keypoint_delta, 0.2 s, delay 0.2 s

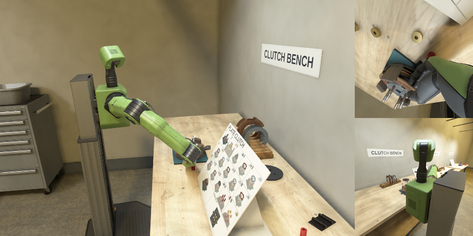R 32 575 1180, -10 -8 99, 2 100 8, 14, tips 16 33 124, 24 62 125, 6 62 125, -10 40 62. Base. Camera 646, -2 32 95, 100 5 0

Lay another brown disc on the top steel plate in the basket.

R497502484507501500507492500t499500500i499498500m500499500r500500504 B500500500
